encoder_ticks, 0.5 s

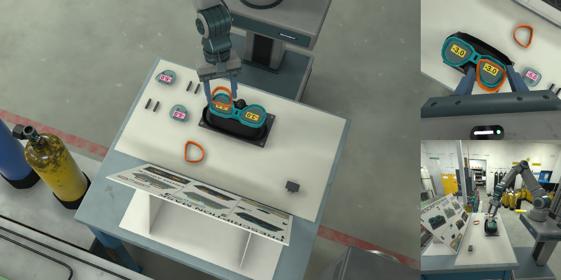R joints 64 40 79 127 123 -34 17, 510 38 119, 32 23 -92, 57 -82 0, 58. Torso joints 517. Camera 1158 272 1288, -40 -16 -90, -37 93 -1
2774,2507,2949,3493,3442,1665,2237,58,517

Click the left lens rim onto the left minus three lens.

2761,2511,2933,3493,3433,1671,2244,53,517
